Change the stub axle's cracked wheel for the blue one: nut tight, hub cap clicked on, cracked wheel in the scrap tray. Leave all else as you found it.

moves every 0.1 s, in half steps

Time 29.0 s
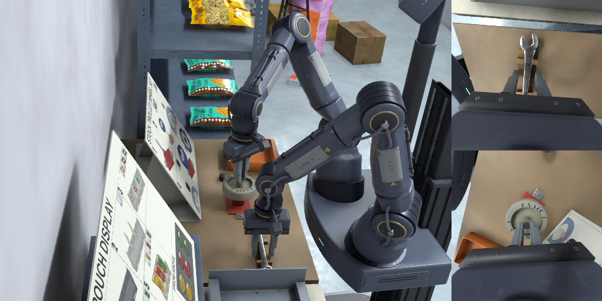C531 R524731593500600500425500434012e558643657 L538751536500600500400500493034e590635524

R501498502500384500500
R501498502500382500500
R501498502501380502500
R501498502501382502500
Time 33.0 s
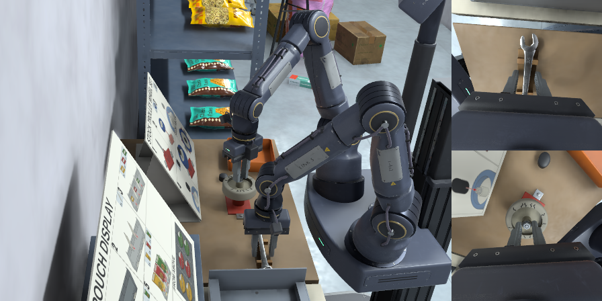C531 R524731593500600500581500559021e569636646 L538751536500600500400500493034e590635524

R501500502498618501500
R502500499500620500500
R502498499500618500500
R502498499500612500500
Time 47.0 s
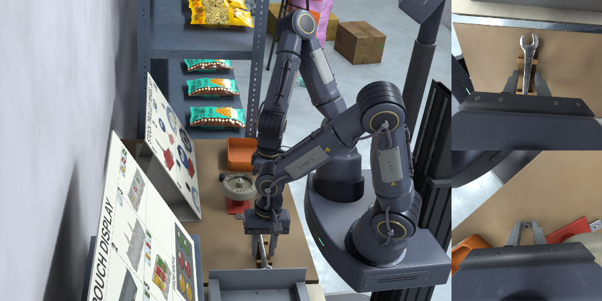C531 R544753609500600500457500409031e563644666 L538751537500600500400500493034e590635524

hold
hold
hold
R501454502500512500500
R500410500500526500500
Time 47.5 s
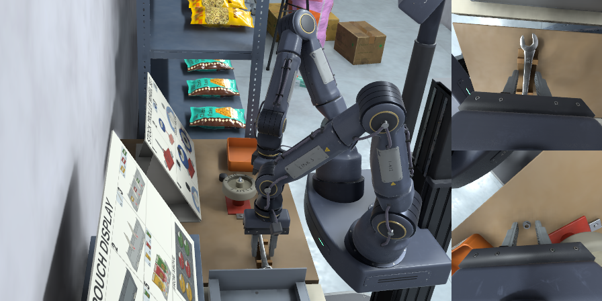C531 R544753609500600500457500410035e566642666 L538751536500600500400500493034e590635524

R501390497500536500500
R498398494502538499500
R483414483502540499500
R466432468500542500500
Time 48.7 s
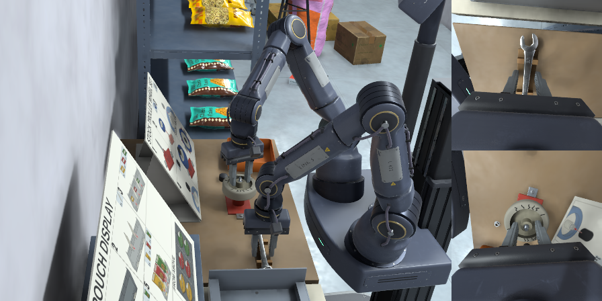C531 R524734593501600500409501459035e555646658 L538751536500600500400500493034e590635524

R501506502499500503500
hold
hold
R502500499500500500465
hold
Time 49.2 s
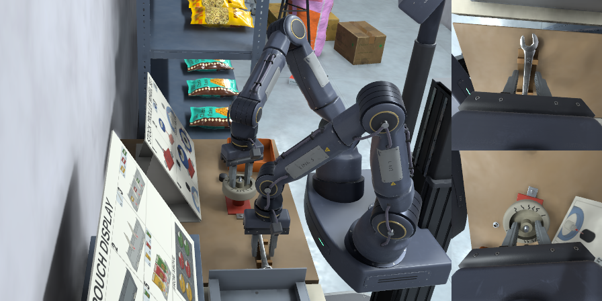C531 R524736593500600500409500459035e555646658 L538751536500600500400500493034e590635524

hold
R503498501
hold
hold
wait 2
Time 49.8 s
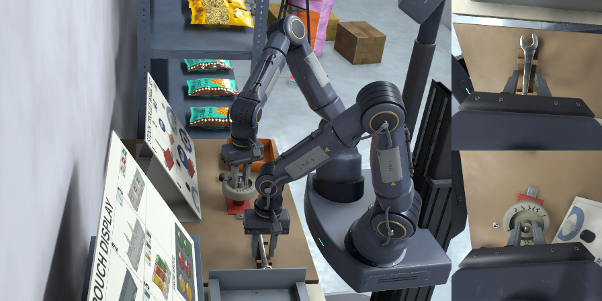C531 R524736593500600500409500459022e555646658 L538751536500600500400500493034e590635524

R503456501
R503416501500502500500
R504396505500510500500
R506412515500518500500
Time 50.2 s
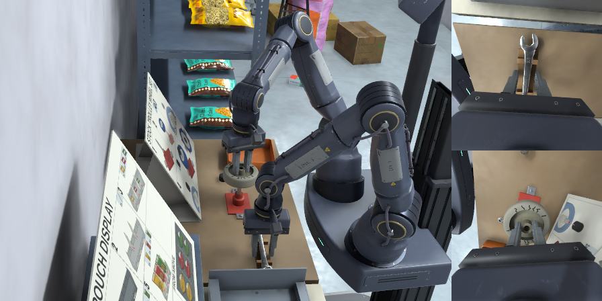C531 R524723593500600500408500462022e561642659 L538751536500600500400500493034e590635524

R510440541500528500500
R517468569500534500500
R521488589500536500500
R522496592500536500500
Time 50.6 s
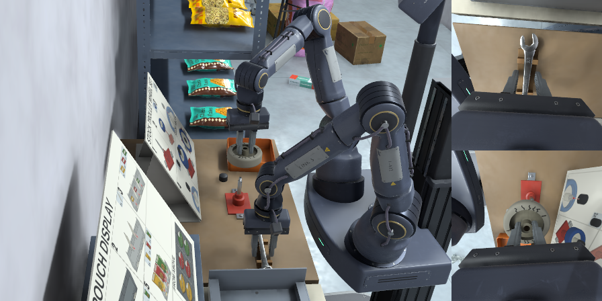C531 R527715603500600499402500480022e576637664 L538751536500600500400500493034e590635524

R523498594502538499500
R523498594502538499500
R520498593500536500500
R522498597500536500500
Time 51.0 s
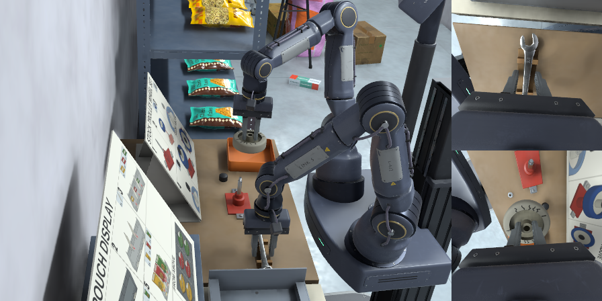C531 R531715622500600500400500506022e595634666 L538751537500600500400500493034e590635524

R524498596502538499500
R523498594502538499500
R521502589500536500500
R520510582500536500500
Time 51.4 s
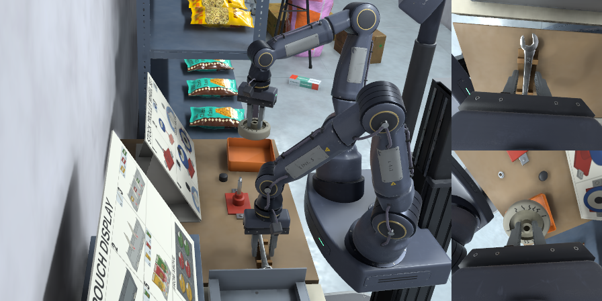C531 R536715644500600499407500535022e609633662 L538751537500600500400500493034e590635524

R517528564502536499500
R512546545502536499500
R507568523502536499500
R504578509500534500500
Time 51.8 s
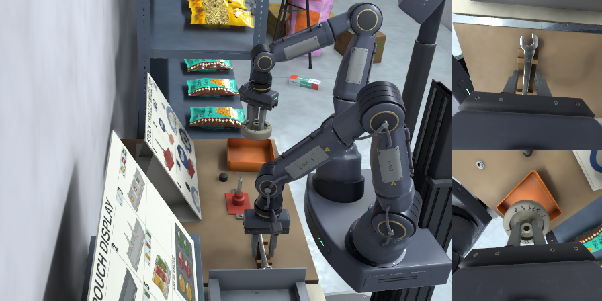C531 R539725654500600500419500558022e609633661 L538751537500600500400500493034e590635524

R503554501500522500500
R502520499501510502500
hold
R504496499
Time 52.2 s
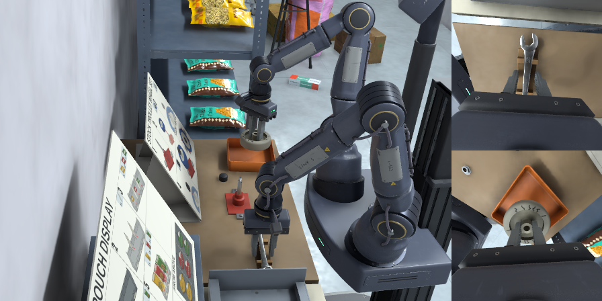C531 R539732654500600500426500567022e605633662 L538751537500600500400500493034e590635524

R500502500
R495532498
R488560498
R490564497
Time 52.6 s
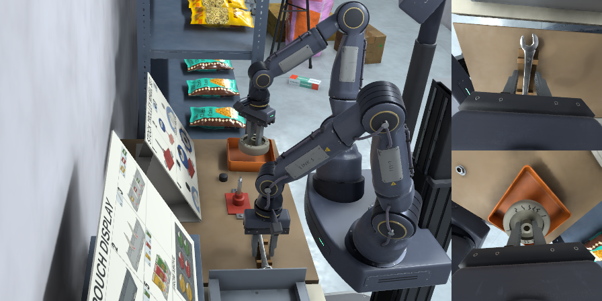C531 R538737654500600500425500567022e599633664 L538751536500600500400500493034e590635524

R495546498500500500513
R501524497
hold
hold
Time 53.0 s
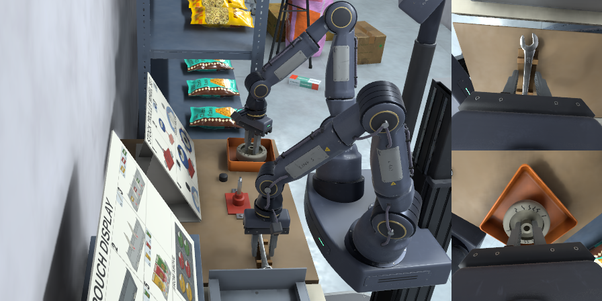C531 R536745654500600500425500567022e594634667 L538751537500600500400500493034e590635524

hold
hold
hold
hold
L502462499498512501500
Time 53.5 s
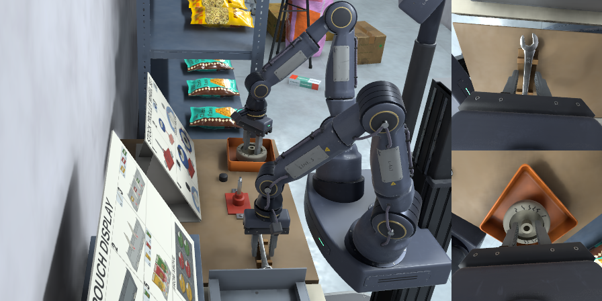C531 R537745654500600500425500567035e594634667 L538751536500600500400500494034e590635524

L499426498496524500500
L493416499494532500500
L483432500492536501500
L464452502490540502500
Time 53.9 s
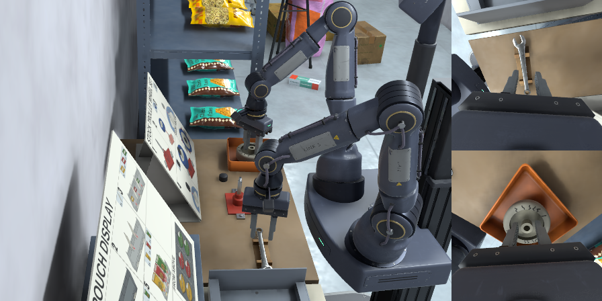C531 R537745654500600500425500567035e594634667 L536735536498600495402499517034e599633521

L449470503492540501500
L436482506492540501500
L428488508493540503500
L421492506491540504500
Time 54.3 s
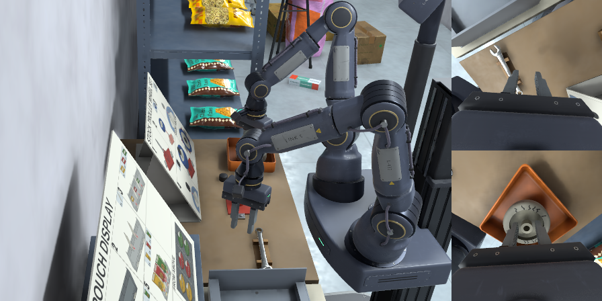C531 R536745654500600500425500567035e594634667 L522732538495599490411500545034e591635524

L420494504491540506500
L422494503493540505500
L420494504494540507500
L421494502494538507500
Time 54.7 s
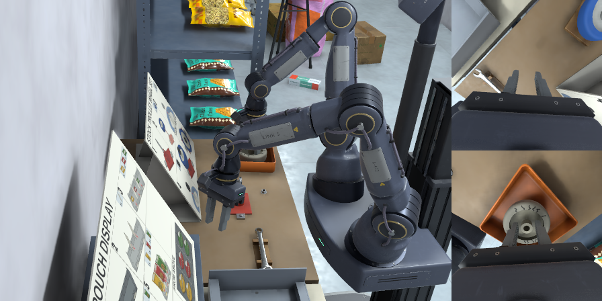C531 R536745654500600500425500567035e594634667 L507731539490599488425500566034e581639527

L420494500494538507500
L420494500494540507500
L418494500495540509500
L418492500497540508500
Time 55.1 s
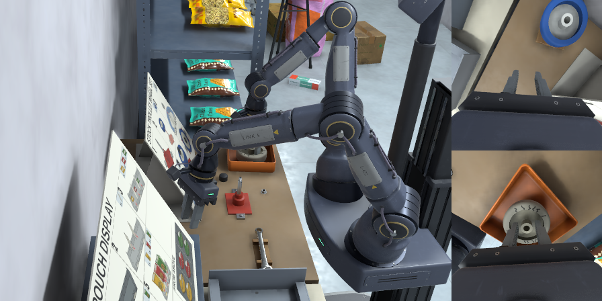C531 R537745654500600500425500567035e594634667 L488730539481597488449500586034e571644528

L418492500497540510500
L420494500497540510500
L421494502497540510500
L419494502497540510500
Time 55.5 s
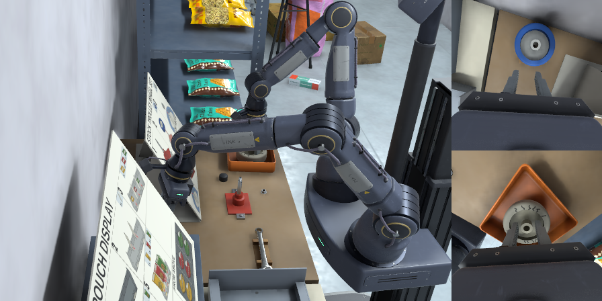C531 R537745654500600500425500567035e594634667 L473729540473596492472500596034e562652527

L421494502497538510500
L423500503499538509500
L436508502501532508500
L460508501500520506500
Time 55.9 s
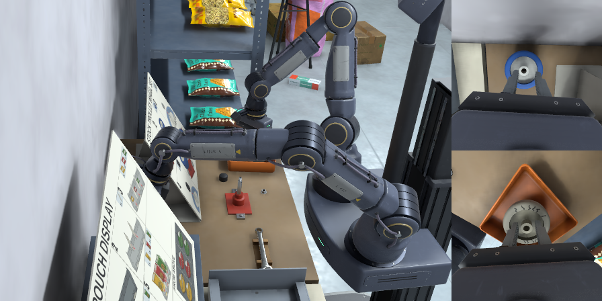C531 R536745654500600500425500567035e594634667 L456729541466594500500500600034e553662527

hold
L500496500
L504496499500500500500
hold
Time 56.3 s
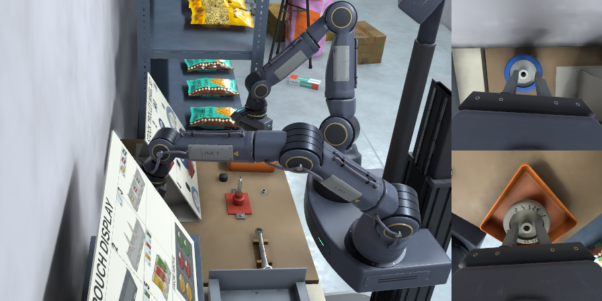C531 R537745654500600500425500567035e594634667 L455729541466594501501500600034e552663527

hold
L503510492
L506520487
L504534488
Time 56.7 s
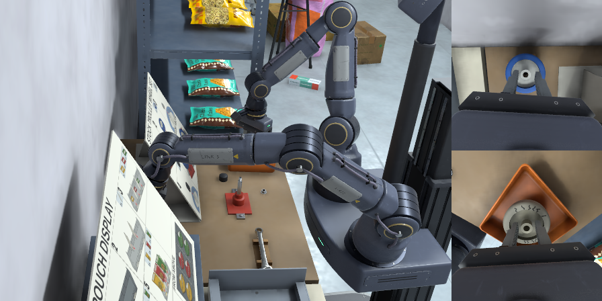C531 R537745654500600500425500567035e594634667 L455732539466594501501500600034e552664526

L503538497
L502532499
L504516499
L504504499
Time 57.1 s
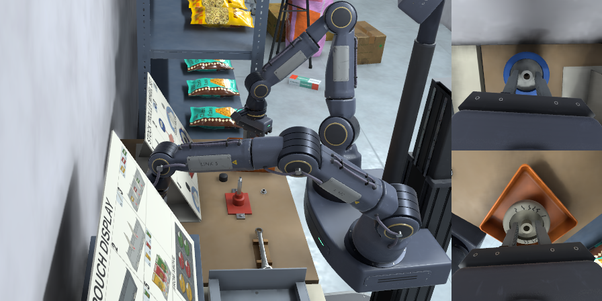C531 R536745654500600500425500567035e594634667 L455738539466594501501500600034e551665525

hold
hold
L502498499500500500466
hold
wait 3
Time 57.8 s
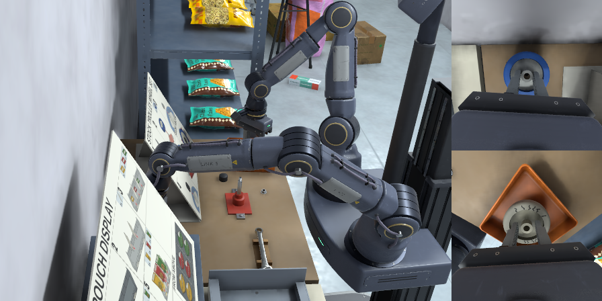C531 R537745654500600500425500567035e594634667 L456738539466594500501500600026e551665525

hold
hold
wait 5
L502456499500504500500
L506414500500508500500
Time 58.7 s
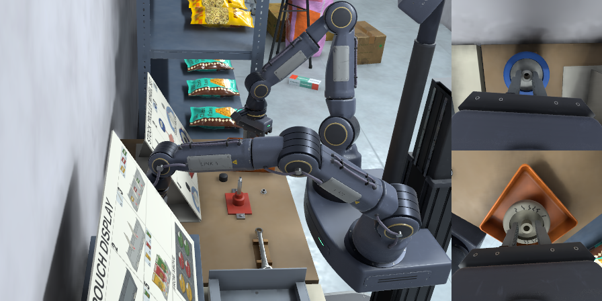C531 R536745654500600500425500567035e594634667 L456736539467594501502500600022e551665525

L520390507501512502500
L541404516501516502500
L566438530500518500500
L588472538500516500500
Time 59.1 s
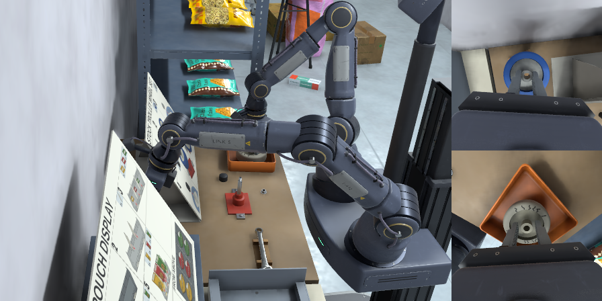C531 R537745654500600500425500567035e594634667 L463717542466594504513500599022e559655523

L603490543500516500500
L603496543500516500500e571450478
L602498545500514500500
L602498545500514500500
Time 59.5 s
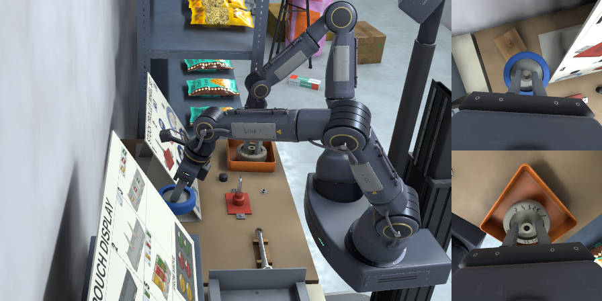C531 R537745654500600500425500567035e594634667 L484717551466594508523500597022e575644519

L599496553501516497500
L591498560501516497500
L582498575500516500500
L574498582500514500500
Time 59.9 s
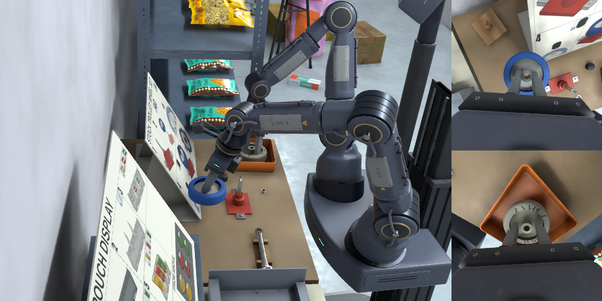C531 R537745654500600500425500567035e594634667 L503717563467594512534500594022e586638519

L567498587500514500500
L564498589500514500500
L565498592500516500500
L563500587500516500500
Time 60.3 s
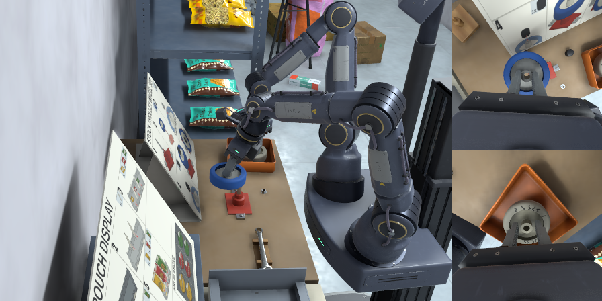C531 R537745654500600500425500567035e594634667 L516717581469594514543501590022e589635524

L552514572502514499500
L539524553502510499500
L521520526
L508506510500502500500
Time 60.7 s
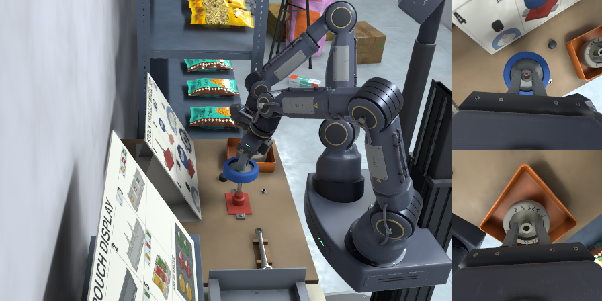C531 R536745654500600500425500567035e594634667 L524721593470594517550500587022e588635528

R502498499 L504498499
hold
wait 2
L500510500
L498522501
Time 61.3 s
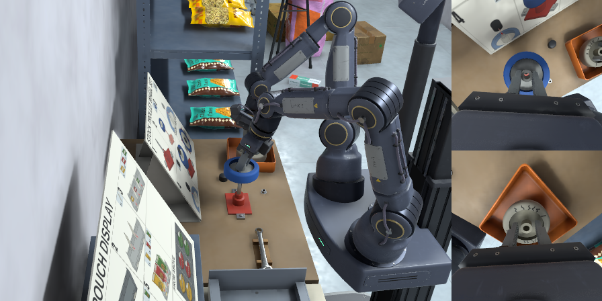C531 R536745654500600500425500567035e594634667 L524721593470594517550500587022e588635528

L500524500
L501516497
L502508499
hold
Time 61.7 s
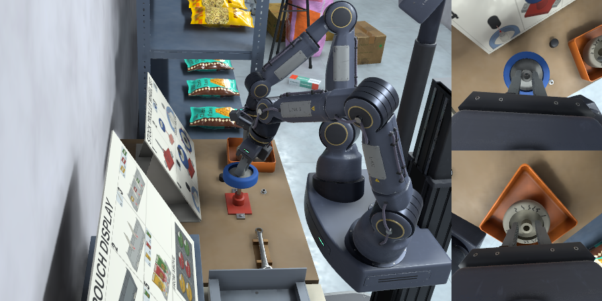C531 R536745654500600500425500567035e594634667 L524725593470594517550500587022e586636529

hold
L502496499
L502500499
L502522499
L502546499
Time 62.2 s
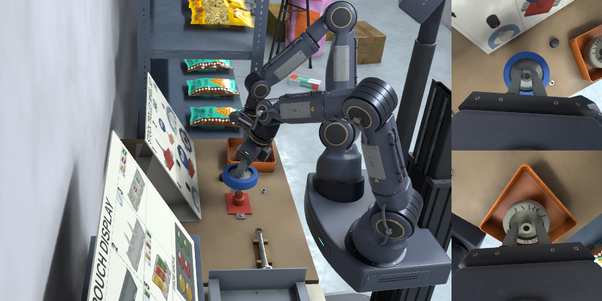C531 R536745654500600500425500567035e594634667 L524727593470594517550500587022e586636530

L500552500
L500538500501500502513
L502518499
hold
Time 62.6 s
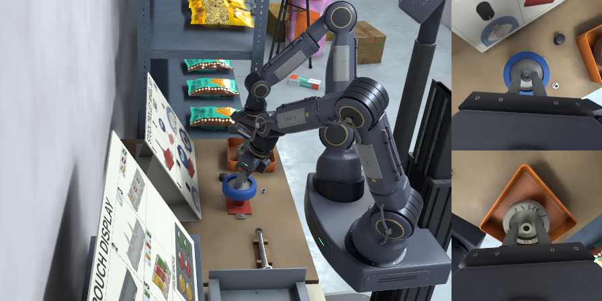C531 R536745654500600500425500567035e594634667 L524735593470594517550500587022e582637532

hold
hold
L502500499
hold
hold
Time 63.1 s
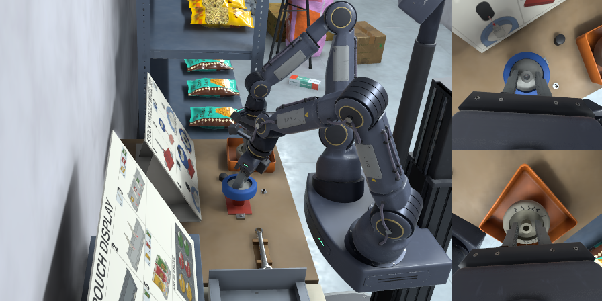C531 R536745654500600500425500567035e594634667 L524736593470594517550500587035e582637532

R504464494500490500500 L504464494499492498500
R505436485500480500500 L507432486498484494500
R510440460501472502500 L516436465497474493500
R514470434500468500497 L524470443496468489500
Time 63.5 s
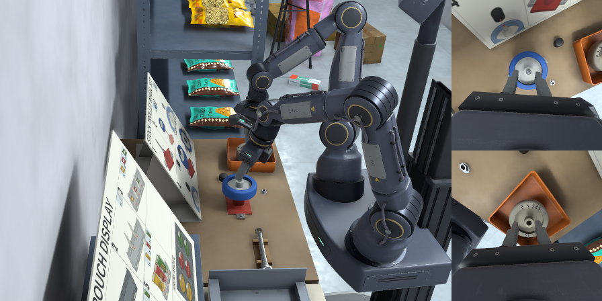C531 R537737652500600500420500560035e600633664 L525727591471595514544500590035e587635530

R516490416500464500500 L530490425495464487500
R518498411499464498500 L534496419495464487500
R519500408498464501500 L538500418497464486500
R520498410498464501500 L536502419499464487500
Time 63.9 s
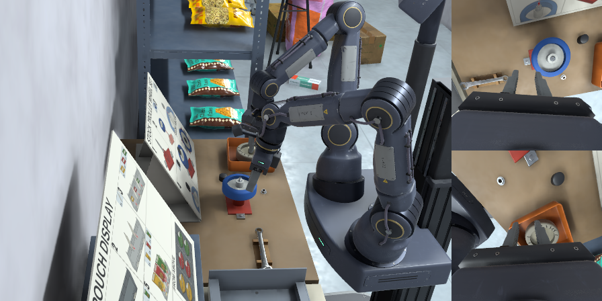C531 R540735633500600500406500535032e597634666 L531725574478598504516500599035e595633524

R521498412500464500500 L537500420499464487500
R520502410499464498500 L538500418499464487500
R517510420497466499500e429512500 L537500420499464487500
R515522431498466501500e424516498 L537500420501464487500
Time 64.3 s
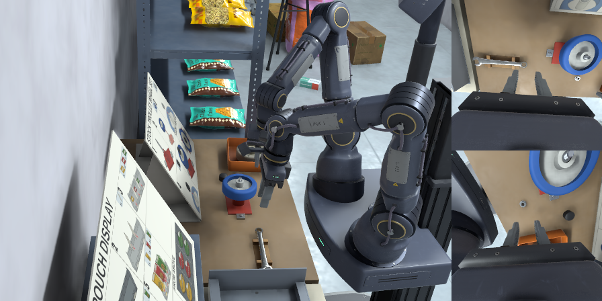C531 R543736615500600500400500510032e585635666 L538726557487599499490499600035e604633518

R510544460498470501500 L538500422501464487500
R506560478500472500500 L538500422503464486500
R504546494500484500500 L536506428503464486500
L530512441504466488500
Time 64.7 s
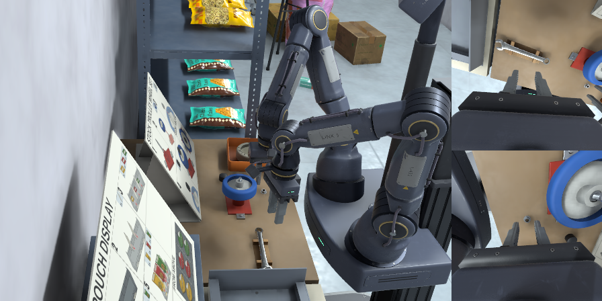C531 R545746609500600501400500491032e571639665 L545726542497600499465500594035e611633513

R501500502498500501500 L519510467501478493500
hold
hold
hold
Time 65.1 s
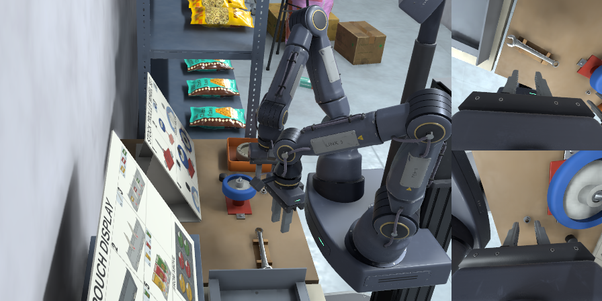C531 R544746609500600500400500491032e571639665 L547728537500600500456500590035e612633512

L502498499
hold
R502512499
R500536500
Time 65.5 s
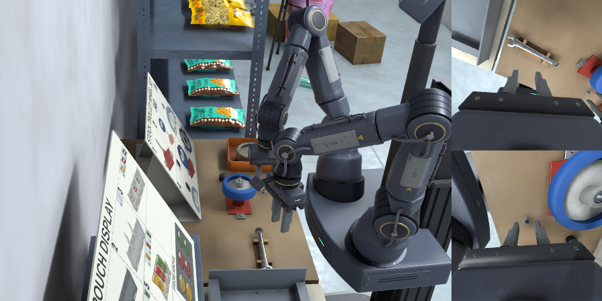C531 R544747609500600500400500491032e570640665 L547727537500600500456500590035e612633512

R501542502
R503528501
R503510501
hold
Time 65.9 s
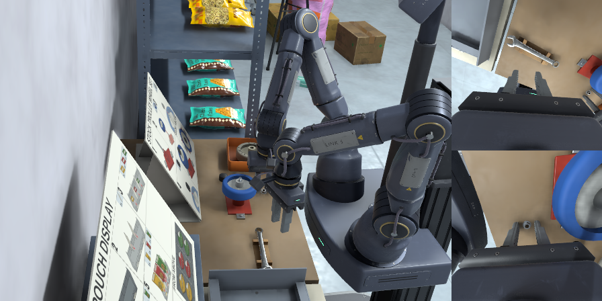C531 R544753609500600500400500491032e565642664 L547728537500600500456500590035e612633512

R500500500
R502500499500500500468
hold
hold
hold
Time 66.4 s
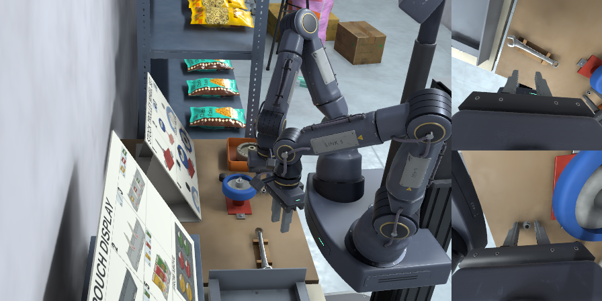C531 R544753609500600500400500491026e564642664 L547728537500600500456500590035e612633512

hold
hold
hold
hold
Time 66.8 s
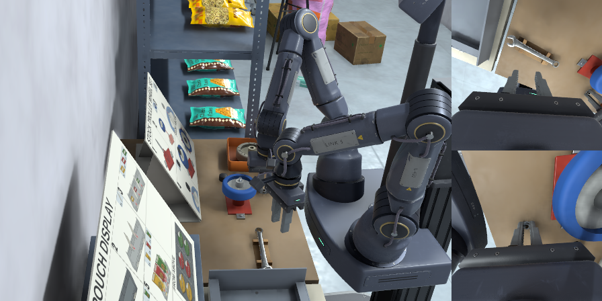C531 R544753609500600500400500491012e564642664 L547728537500600500456500590035e612633512

R500462500501488502500
R500424500501478502500
R503404501500470500500
R502408499499466498500
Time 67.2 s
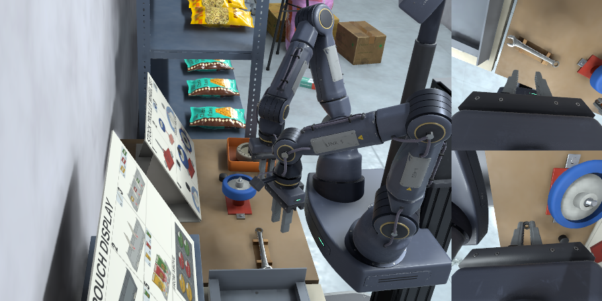C531 R544739609500600500403500476012e575638666 L547728537500600500456500590035e612633512

R495416493499464498500
R486428486500466500500
R472444474500466500500
R460464464500466500500
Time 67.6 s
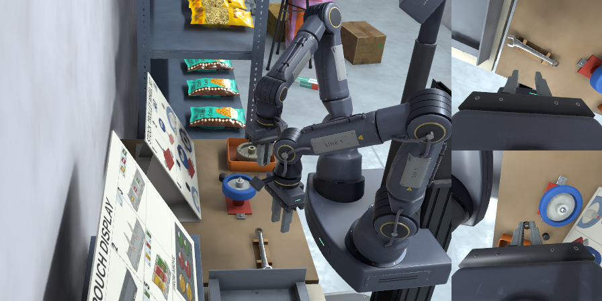C531 R540725606500600500412500453012e581636666 L547728537500600500456500590035e612633512

R446482453502464499500
R438494447500466500500
R440506447500466500500
R447512454499462503500
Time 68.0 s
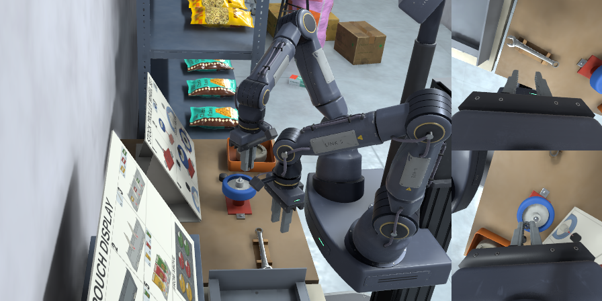C531 R528725595501600500426501432012e563642663 L547728537500600500456500590035e612633512

R469510471499440503500e444532490
R489504489498416501500
R500500500500404500500
R503498501500398500500
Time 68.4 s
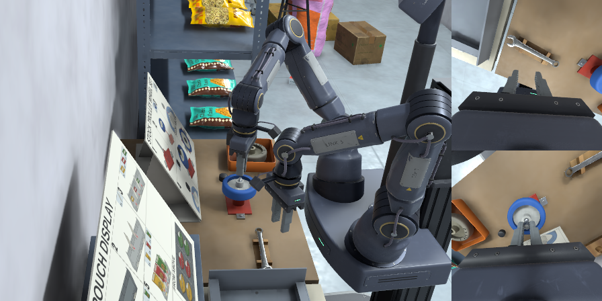C531 R524726593500600500476500403012e554648662 L547727537500600500456500590035e612633512

R503498501500398500500
R503498501500398500500
R501500502500400500500e474528515
R502500499498398501500
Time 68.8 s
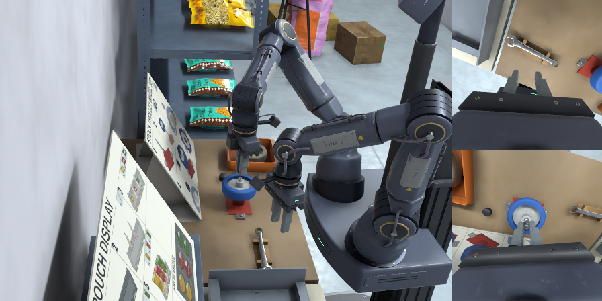C531 R525726593500600500538500407012e550652665 L547728537500600500456500590035e612633512

R503500501500398500500
R503500501500406500500
R502508499500442500500
R502514499500476500500
